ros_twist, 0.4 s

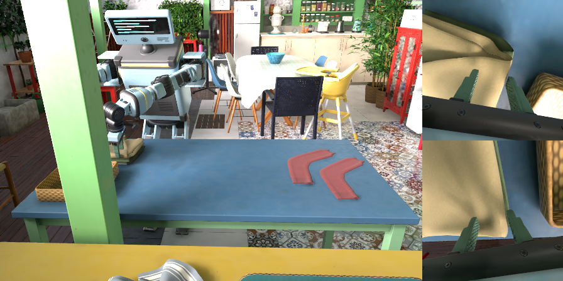R 625 -197 68, -23 7 -97, 97 9 -22, 50. L 608 -4 68, -23 -10 -97, 97 9 -23, 49. Base. Camera 1863 612 663, -91 -14 -38, -15 99 -2

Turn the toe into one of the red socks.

right_twist: {linear: {x: 0.004, y: -0.001, z: 0.103}, angular: {x: 0.00, y: -0.20, z: -0.09}}
right_gripper: {position: 0.050}
left_twist: {linear: {x: 0.004, y: 0.016, z: 0.098}, angular: {x: 0.01, y: -0.21, z: -0.04}}
left_gripper: {position: 0.049}
cmd_vel: {linear: {x: 0.000, y: 0.000}, angular: {z: 0.000}}
